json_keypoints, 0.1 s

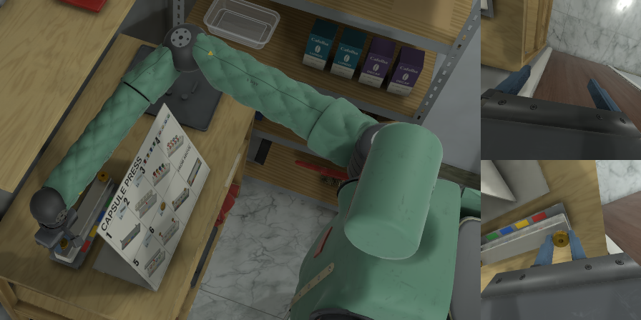R 789 -19 97, 0 0 -100, 21 98 0, 29. L 888 233 208, 0 0 -100, 0 100 0, 110. Base. Camera 287 568 1635, 7 -54 -84, -96 -27 10
{"right": {"points": [788.5, -19.1, 216.7, 783.5, -43.3, 96.8, 793.7, 4.4, 96.6]}, "left": {"points": [887.8, 232.8, 328.0, 887.6, 297.9, 208.0, 887.6, 167.9, 207.9]}, "base": [0.0, 0.0, 0.000]}

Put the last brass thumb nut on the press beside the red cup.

{"right": {"points": [788.5, -19.1, 215.2, 786.4, -29.7, 95.2, 790.8, -9.3, 95.2]}, "left": {"points": [887.8, 232.9, 328.0, 887.5, 297.9, 208.0, 887.5, 167.9, 208.0]}}
